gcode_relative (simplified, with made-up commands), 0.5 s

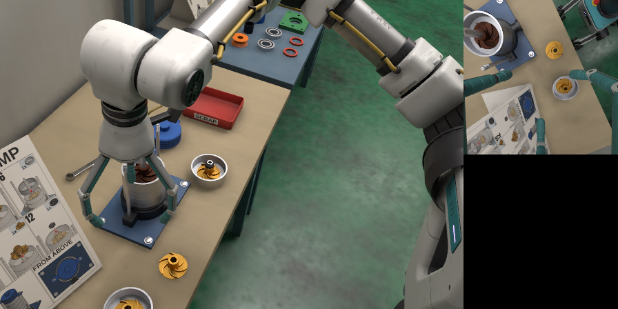R 552 38 982, 0 1 -100, -44 90 0, 105, tips 0 -59 199, 51 30 200, -51 29 200. Base. Camera 328 430 1573, 12 -69 -71, -95 -29 12

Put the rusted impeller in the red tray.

G91 G1 X36.6 Y-107.6 Z3.6 A0.0 B0.0 C0.0 S105.9
